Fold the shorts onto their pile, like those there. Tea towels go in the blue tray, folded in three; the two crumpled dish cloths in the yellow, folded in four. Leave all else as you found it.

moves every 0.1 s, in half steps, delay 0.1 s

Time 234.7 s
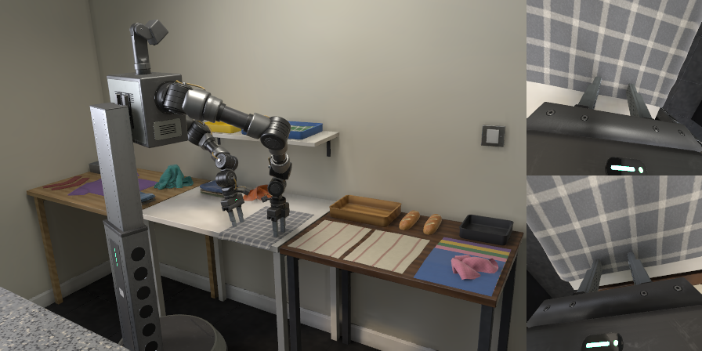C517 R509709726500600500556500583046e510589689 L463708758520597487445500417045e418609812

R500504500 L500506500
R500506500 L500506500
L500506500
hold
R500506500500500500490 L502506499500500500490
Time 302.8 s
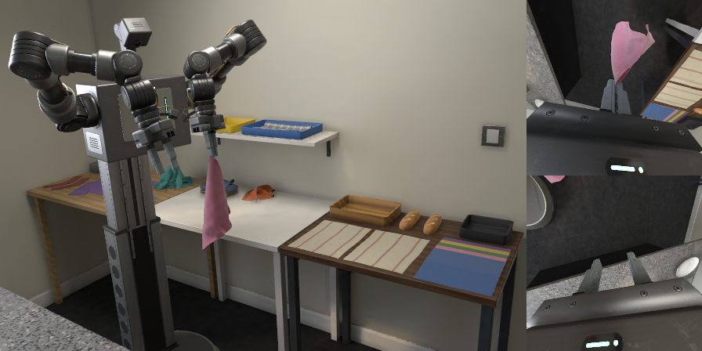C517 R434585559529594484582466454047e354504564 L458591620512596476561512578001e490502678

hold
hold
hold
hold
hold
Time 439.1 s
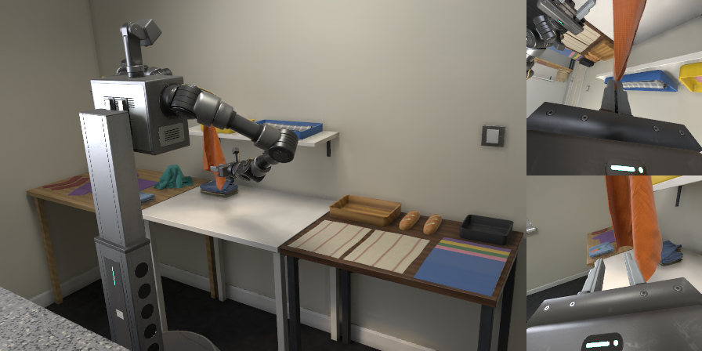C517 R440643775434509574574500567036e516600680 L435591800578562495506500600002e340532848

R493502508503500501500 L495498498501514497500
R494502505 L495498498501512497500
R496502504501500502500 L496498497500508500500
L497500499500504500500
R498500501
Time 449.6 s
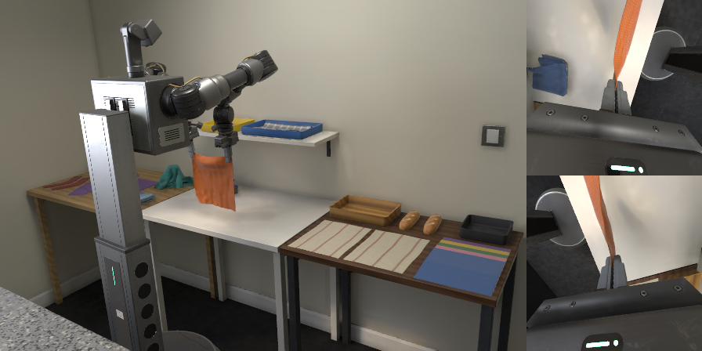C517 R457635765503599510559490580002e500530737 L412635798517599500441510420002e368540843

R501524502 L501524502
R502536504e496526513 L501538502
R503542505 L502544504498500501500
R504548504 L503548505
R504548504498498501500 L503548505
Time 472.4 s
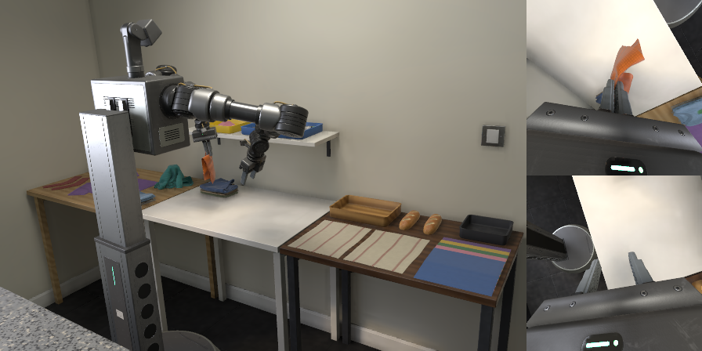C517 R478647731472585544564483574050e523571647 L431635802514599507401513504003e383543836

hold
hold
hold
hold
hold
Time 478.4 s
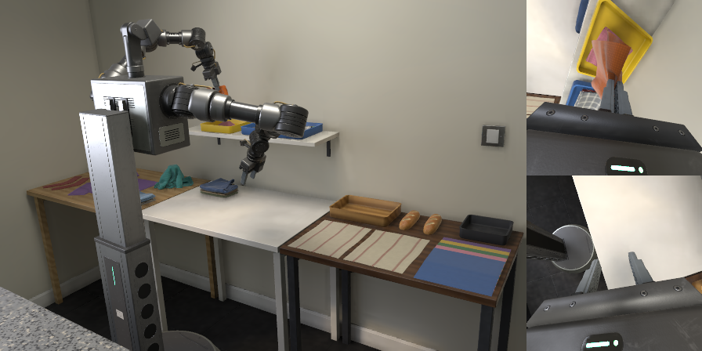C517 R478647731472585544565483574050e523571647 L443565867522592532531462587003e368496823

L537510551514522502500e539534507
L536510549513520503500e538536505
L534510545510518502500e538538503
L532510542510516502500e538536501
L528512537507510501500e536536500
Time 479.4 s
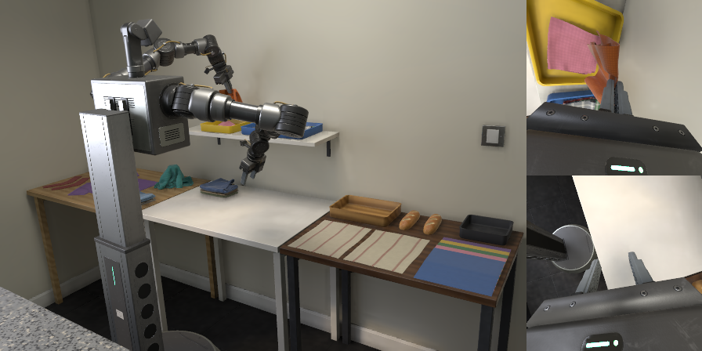C517 R478647731472585544565483574050e523571647 L457571886527588539551453572003e386513824

L513524516
L513522516502500499500
L510522515
L506520512
L505518509
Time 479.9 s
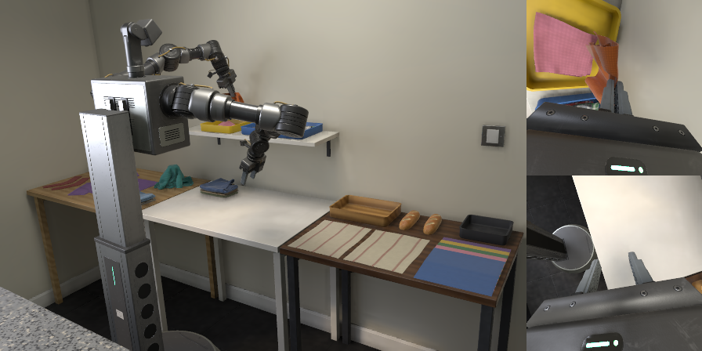C517 R478647731472585544565483574050e523571647 L460577890527588539550452572003e391520823

L505512506502500499500
L504504504
L501502502
hold
hold
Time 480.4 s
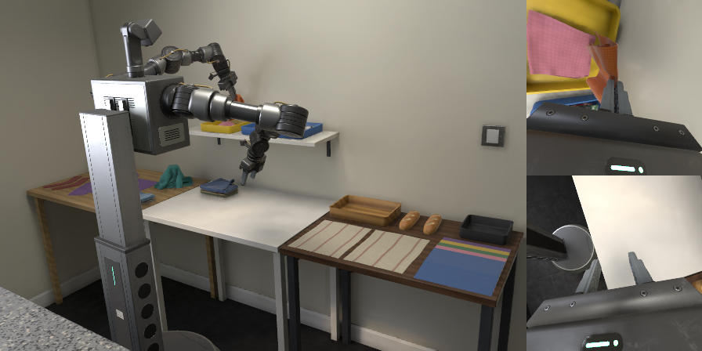C517 R478647731472585544565483574050e523571647 L461579891528587540550451571003e393523823

hold
hold
hold
L498498501
hold
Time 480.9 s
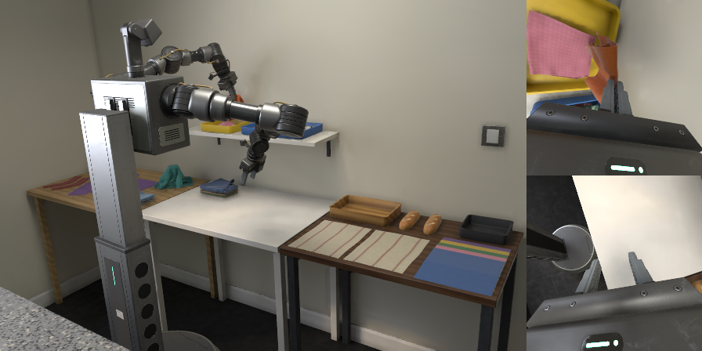C517 R478647731472585544565483574050e523571647 L460579891528587540550451571003e393523823

hold
L500500500
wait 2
L504502500504496503500
L509504500509494504500
L513508500517490507500
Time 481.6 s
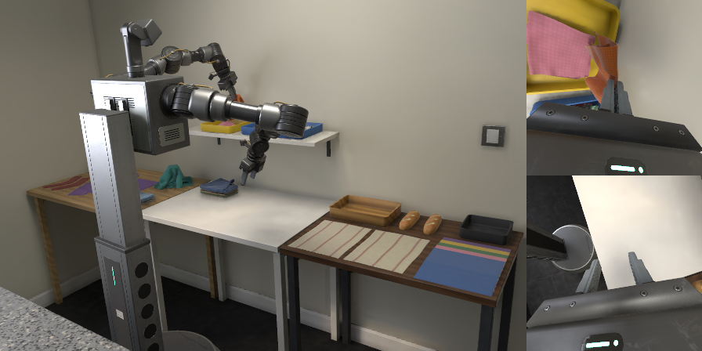C517 R478647731472585544565483574050e523571647 L460579892527587541550451572003e393523822

L515508499520488508500
L517510498521488510500
L516510501521488510500
L513514500515490508500
L509512500512492505500
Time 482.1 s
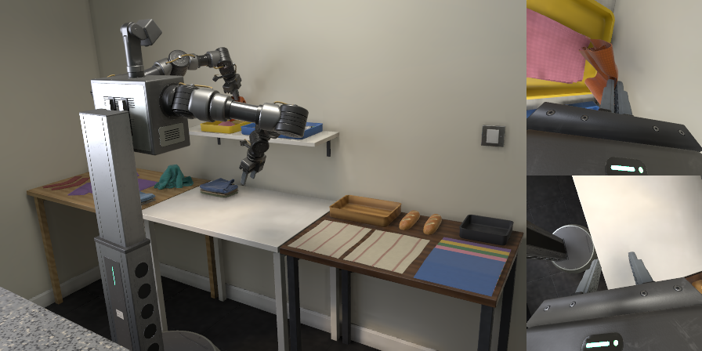C517 R478647731472585544565483574050e523571647 L464582892517582556547444568003e403528815

L504514500
L502514499
L499520498
L496520497
L496516497e492502511
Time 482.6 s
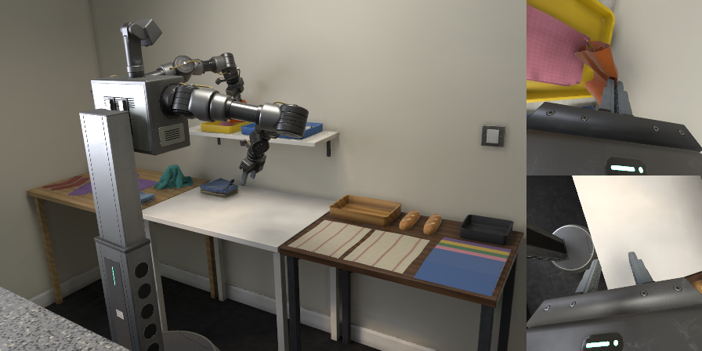C517 R478647731472585544564483574050e523571647 L466585891513579560546442567003e407533812

L498508496e495502507
L496506496e493494508
L494500492e481486516
L490500489e474476520
L487498487e469474523
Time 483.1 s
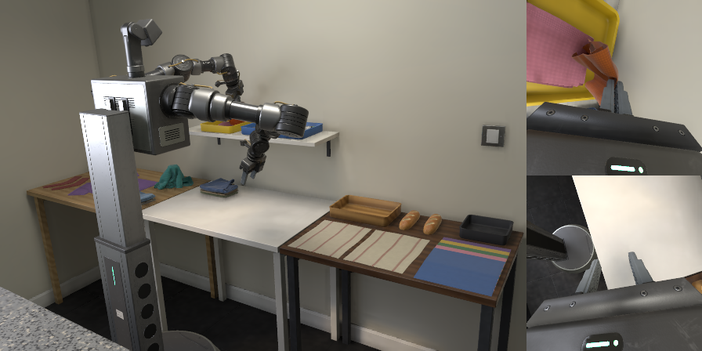C517 R478647731472585544565483574050e523571647 L465588890513579560546442567003e404532815

L485500483e468470521
L486498480499500498500e467472523
L486500480499502498500
L487500482
L485500483499502498500
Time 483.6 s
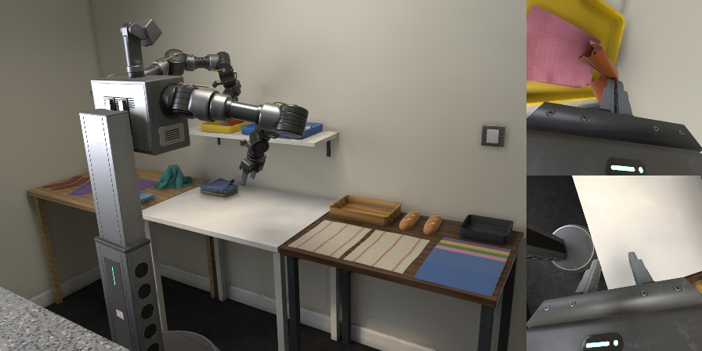C517 R478647731472585544565483574050e523571647 L462588886514579560546441567003e397526820

L485502483
L485504483500502496500
L485506483
L483508484500502496500
L486508485
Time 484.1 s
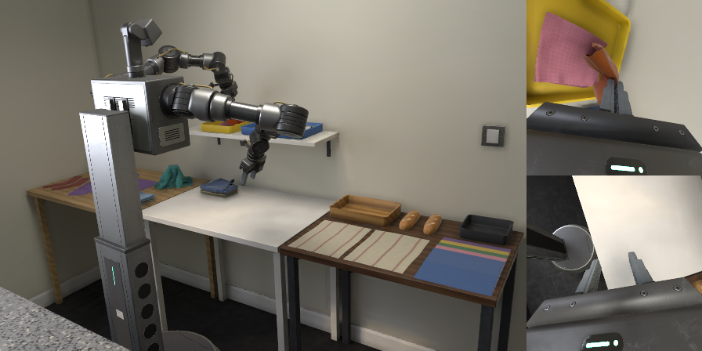C517 R478647731472585544564483574050e523571647 L458588882516578560546440566003e389521825

L487506488501502497500
L493504490
hold
hold
hold
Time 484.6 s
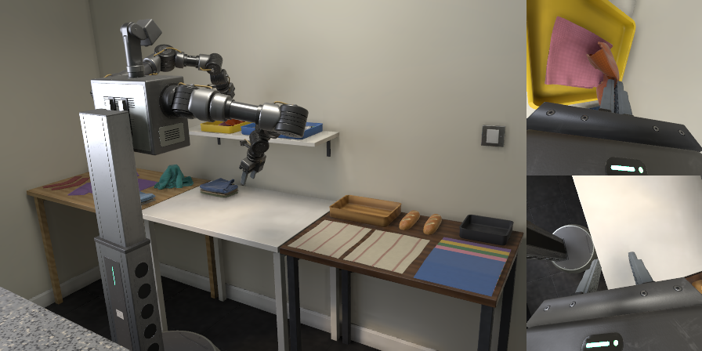C517 R478647731472585544565483574050e523571647 L456590879519578560545439565003e385520828

hold
hold
L495502498501500497500
L493504495
L490504494500502496500
L489506492500502496500
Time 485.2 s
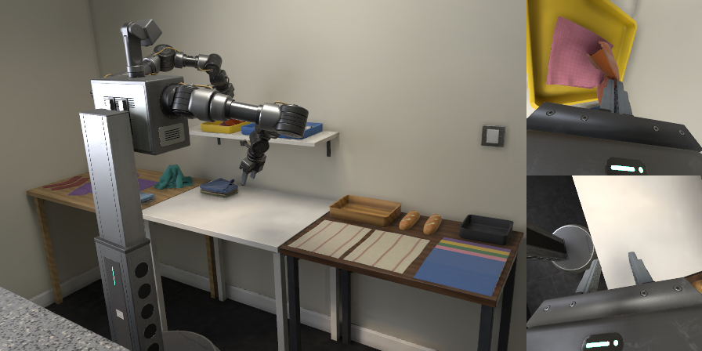C517 R478647731472585544565483574050e523571647 L455590879520577560545438565003e384520829

L487508491502502495500
L486510489502504495500
L484508490502504495500
L486510489500502496500
L486510489500502496500
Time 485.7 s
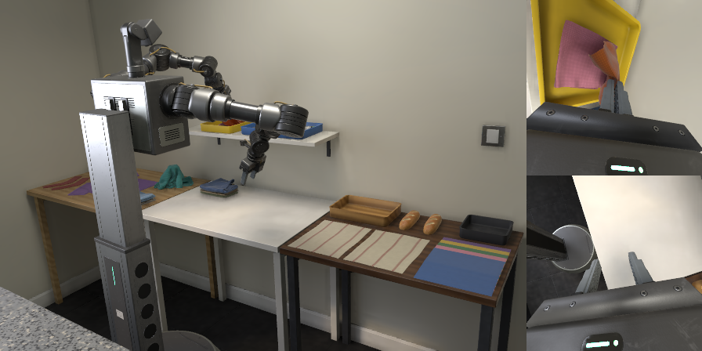C517 R478647731472585544564483574050e523571647 L452592876525576561544435563003e378520832

L488510490500502496500
L489510492500504496500
L489512492500504496500
L489512492500504496500
L489512492502502495500
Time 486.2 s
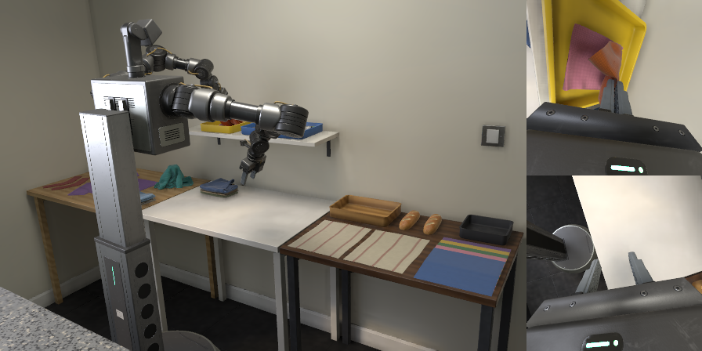C517 R478647731472585544565483574050e523571647 L449595874529575560543434562003e373520835

L490512494502502495500
L490512494500502496500
L490512494500502496500
L492512493500504496500
L492512493501504497500
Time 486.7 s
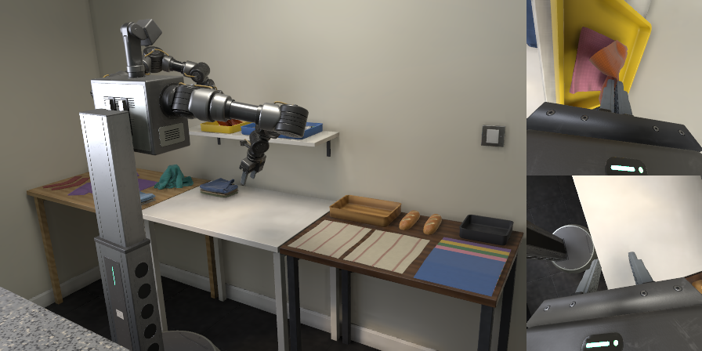C517 R478647731472585544565483574050e523571647 L447598872533573560541432560003e369522838

L490512494501502497500
L492514493500502496500
L492516493500504496500
L492518493500504496500
L490518494
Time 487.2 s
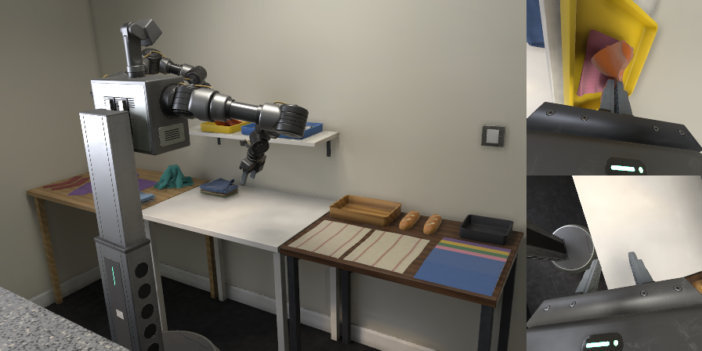C517 R478647731472585544565483574050e523571647 L445602871537571559540430559003e365524840

L493518495500502496500
L494516496
L496514496499504498500
L496510497
L497506499
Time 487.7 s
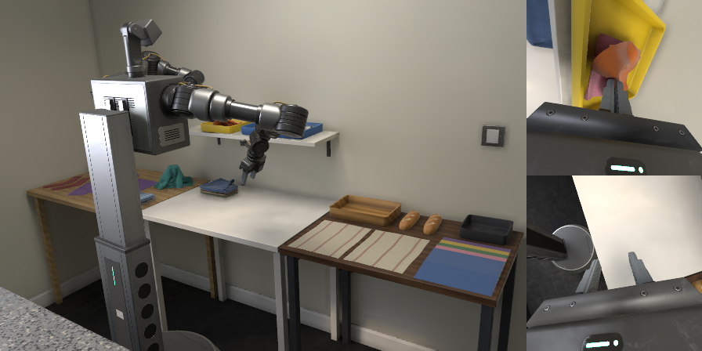C517 R478647731472585544565483574050e523571647 L443606870540571558540429558003e363527842

hold
hold
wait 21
L502490504
L505478506
L507464510498500501500
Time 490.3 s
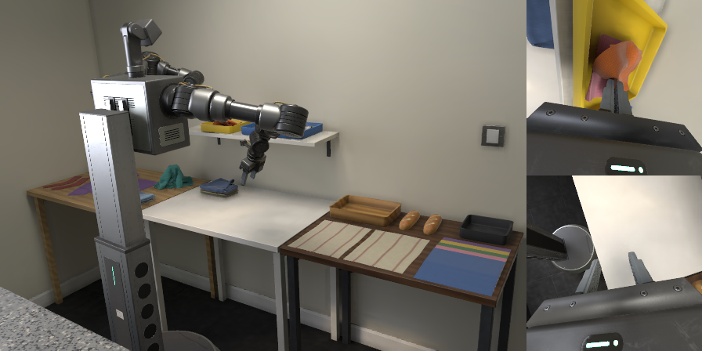C517 R478647731472585544565483574050e523571647 L443606870540571558540429558003e362527842

L510456511496500502500
L511452512496500502500
L509452513496500502500
L508452512
L508450512496500502500
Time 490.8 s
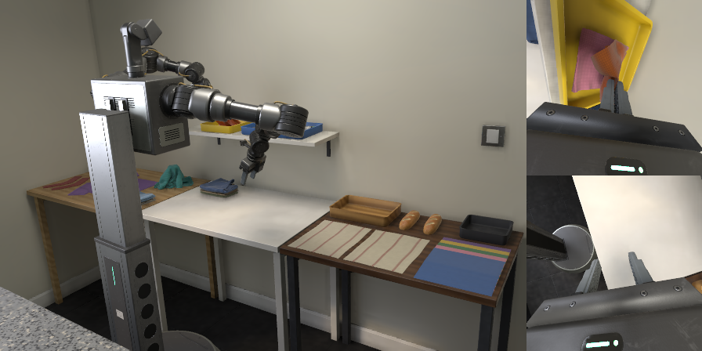C517 R478647731472585544565483574050e523571647 L445596873539573556541431560003e362522841

L507450510497500504500
L507448510497500504500e505466484
L506450508496500502500
L506450508496500502500
L503456505495500503500
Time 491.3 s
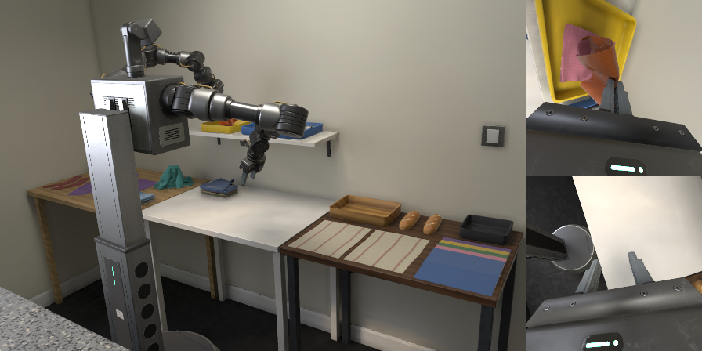C517 R478647731472585544564483574050e523571647 L447583875538575554543434562003e362514837

L501460502496500504500
L498464492494500505500
L495468478494500505500
L492468462492500506500
L490472445490500507500
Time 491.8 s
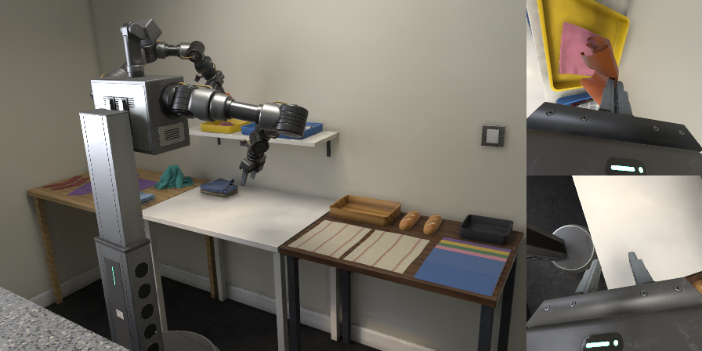C517 R478647731472585544565483574050e523571647 L447574874535579550545438565003e363509834

L489478434488500508500
L487488430488500508500
L488496428488500508500e505474479
L489504425490500507500e506466472
L490512418490500507500e511470472
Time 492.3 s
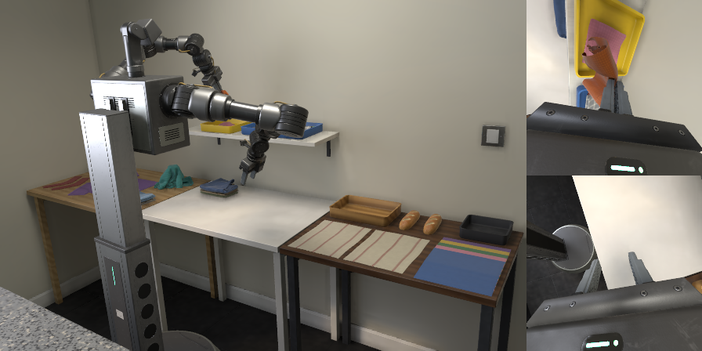C517 R478647731472585544565483574050e523571647 L445569859530585543548447570003e364503830

L489516412488500508500e514480479
L489520407488500508500e517484480
L492524408488500508500e520478472
L493528416488500508500e522482473
L494530422488500508500e523492479
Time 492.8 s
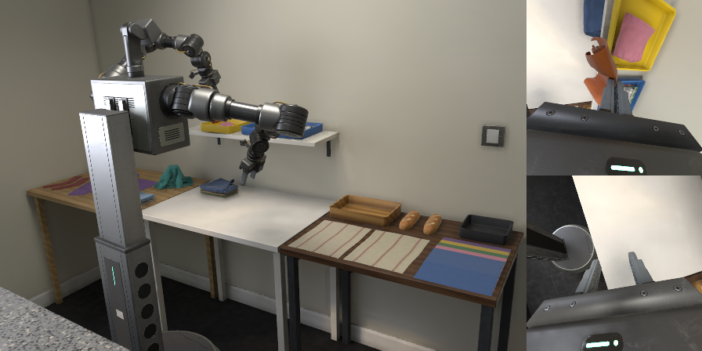C517 R478647731472585544565483574050e523571647 L442574837525590536551457574003e367497824

L495534433490500507500
L496540439490500507500
L497548445489500505500
L499556449489500505500
L498564452490500507500
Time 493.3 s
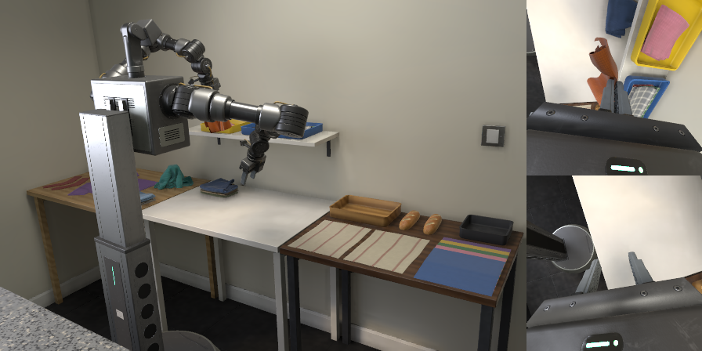C517 R478647731472585544565483574050e523571647 L442583820519594528554466577003e374498821

L498570452490500507500
L499574453492500506500
L499576458491500505500
L501578462491500505500
L500578464491500505500e536548504
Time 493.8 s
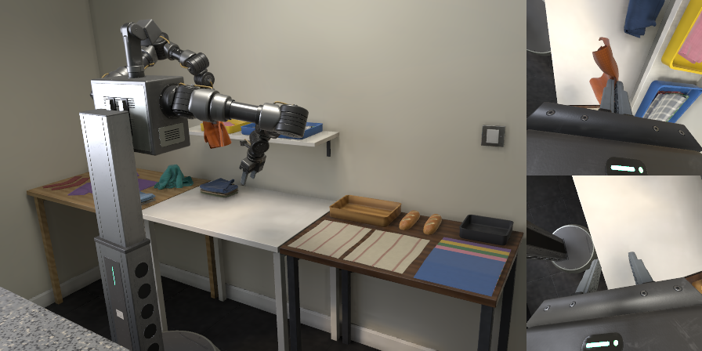C517 R478647731472585544565483574050e523571647 L441600809514597521555475580003e383507822

L499578467492500506500e538548499
L500574469494500505500e533552503
L501574470493500504500e532566506
L502574472493500504500
L503580474491500505500
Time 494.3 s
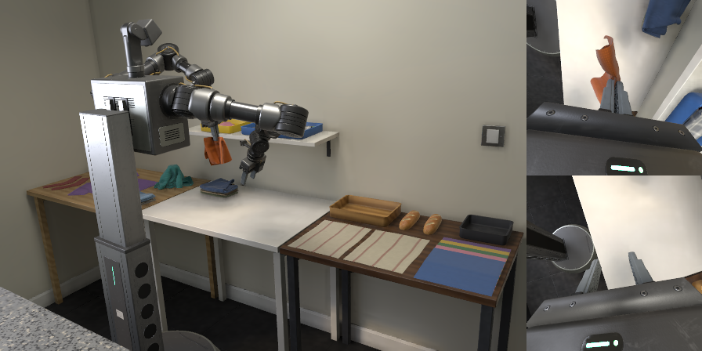C517 R478647731472585544564483574050e523571647 L441619801510598514556483581003e392521823

L503584474492500506500
L503586476494500505500
L502586477494500505500
L502584477493500504500
L501584479493500504500
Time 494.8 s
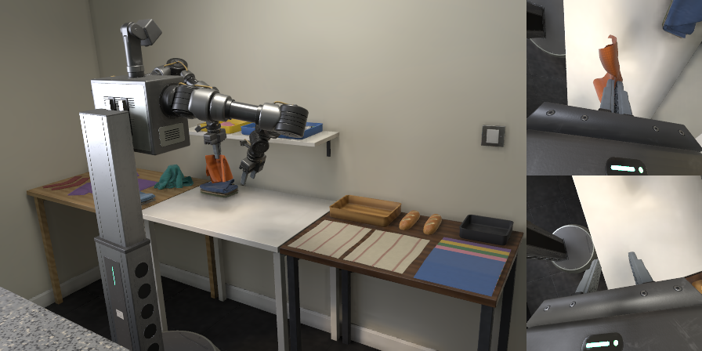C517 R478647731472585544565483574050e523571647 L442639795505600508556490582003e399538822

L500578482493502504500
L501574484493500504500
L501566484495500503500
L501558484496500502500
L501544488496500502500
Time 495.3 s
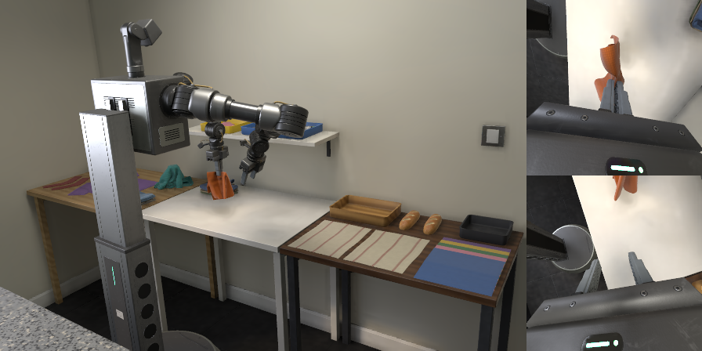C517 R478647731472585544565483574050e523571647 L443659790502600502557497582003e403554820

L501534493496500502500
L500520496
hold
hold
hold
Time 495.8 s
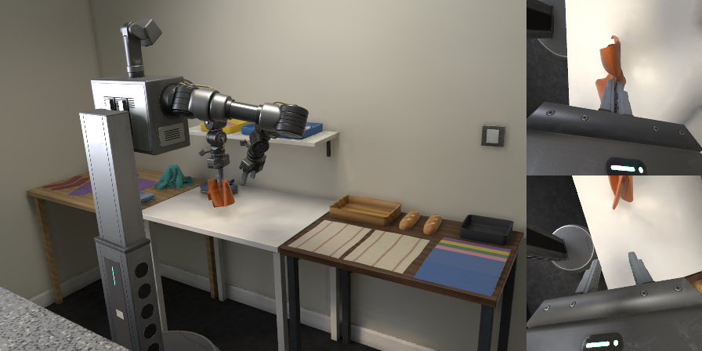C517 R478647731472585544565483574050e523571647 L443666788500600500557500582003e404560819

hold
hold
hold
hold
hold
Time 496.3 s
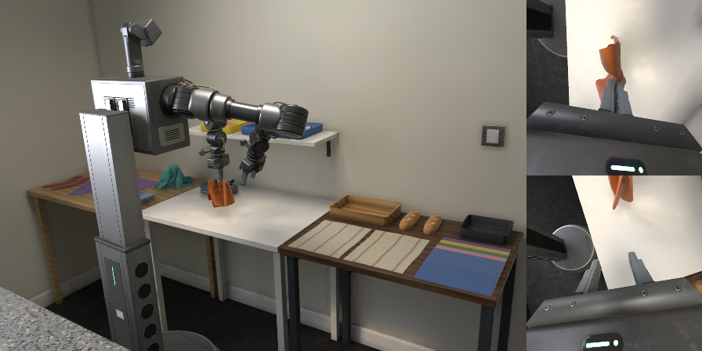C517 R478647731472585544565483574050e523571647 L443666788500600500557500582003e404560819

hold
hold
hold
hold
hold
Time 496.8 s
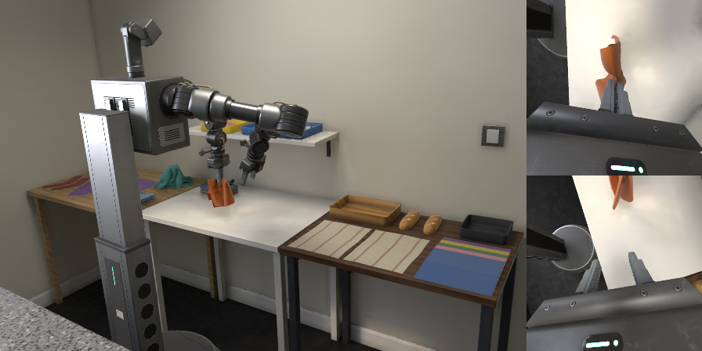C517 R478647731472585544565483574050e523571647 L443666788500600500557500582003e404560819

hold
hold
hold
hold
hold
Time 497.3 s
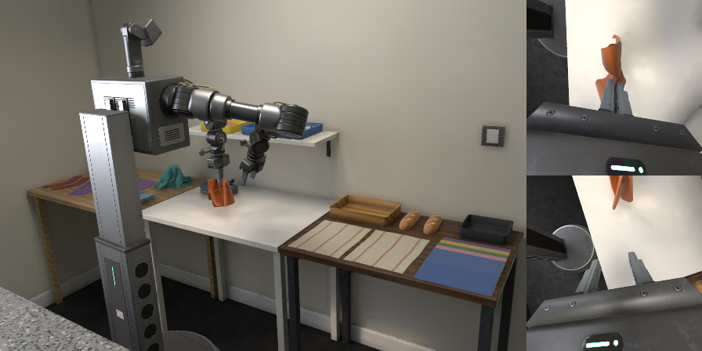C517 R478647731472585544565483574050e523571647 L443666788500600500557500582003e404560819

hold
hold
hold
R499500503500502500490 L501500502
R496506511501504502500 L502500504
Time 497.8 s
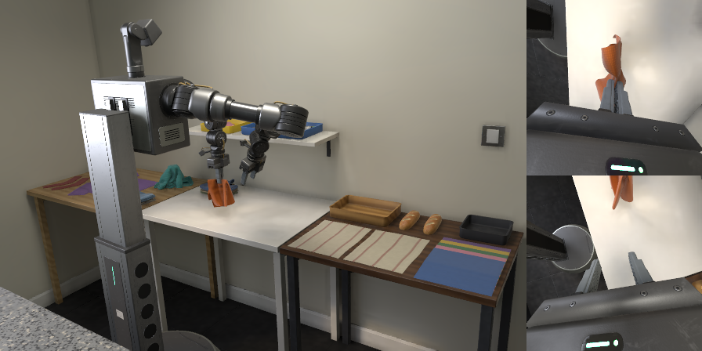C517 R478647731472585544565483574050e523571647 L443666788500600500557500582003e404560819

R494514523502508504500 L505502509
R491522536504510504500 L508504512
R489526544505514506500 L510504515
R488530551506516508500 L513504516
R486534556507518510500 L512504519
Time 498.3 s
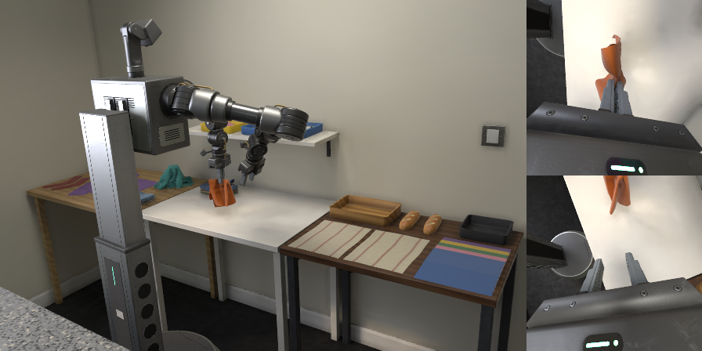C517 R477651737473583548570483569040e523575651 L444667790500600500557500582003e404561819

R484536562507520510500 L514506520
R484540566507522510500 L515506521
R482542572507522510500 L517506525
R483544573508524512500 L518506527
R482544574508524512500 L517508525
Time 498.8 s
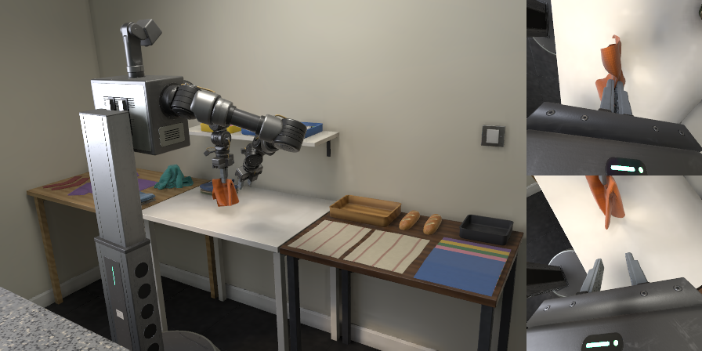C517 R473660753475578557582486556040e521587661 L448668795500600500557500582003e404562818

R482544574508524512500e477558548 L517508525
R482544574510524511500e473556549 L516506523
R483544573510524511500e469556545 L516506523
R483542569507522510500e465558542 L514506524
R486540565507522510500e464556539 L514506522
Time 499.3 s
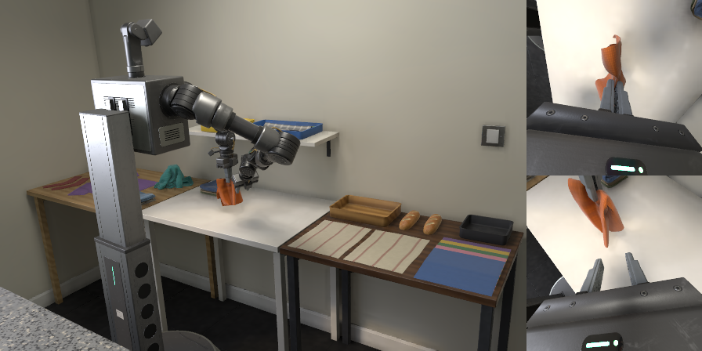C517 R469672771480572567593492537040e515602673 L452670801500600500557500582003e405563817

R487536563507520510500 L515506521
R487534558507518510500 L514506520
R489530550506516508500 L513504516
R490526543505516506500 L510504515e501516497
R490522534504512504500 L508502512
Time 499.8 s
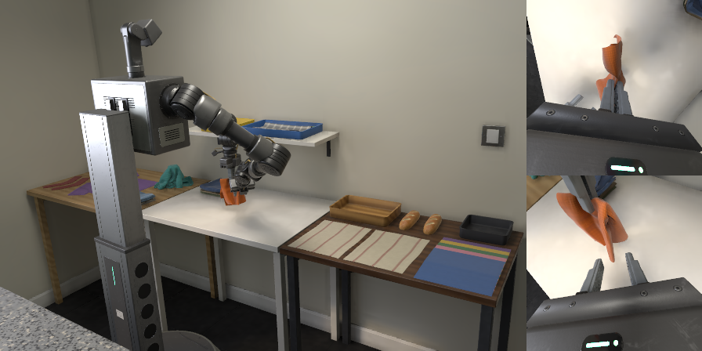C517 R465681786485566573598498521040e506614683 L456671806500600500557500582003e406565815

R493516526504508503500 L505502509
R496510515 L503500505
hold
R500498500500502500500
hold
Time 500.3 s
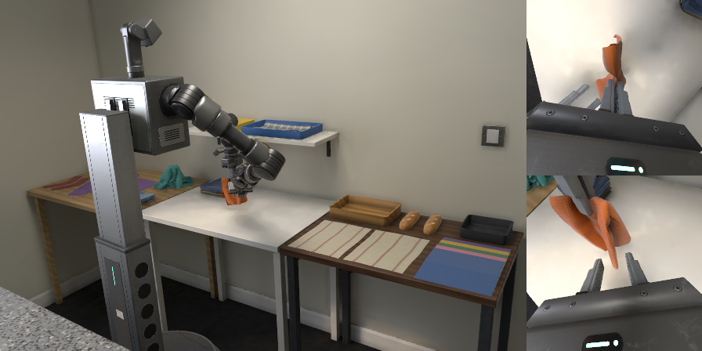C517 R464684792488564576599500515040e502618686 L457672808500600500557500582003e406567815

hold
hold
L500500500
hold
hold
